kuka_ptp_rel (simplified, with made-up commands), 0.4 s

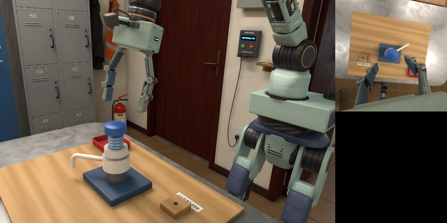R joints 12 34 -1 78 1 55 146, 643 -136 240, 22 -5 -97, 35 -93 12, 89. Torso joints 417. Camera 978 363 408, -66 -69 -31, -73 68 4

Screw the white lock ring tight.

PTP_REL {A1 -0.28, A2 -14.09, A3 -0.28, A4 23.39, A5 0.28, A6 -21.57, A7 -0.81}
GRIP(137.8)
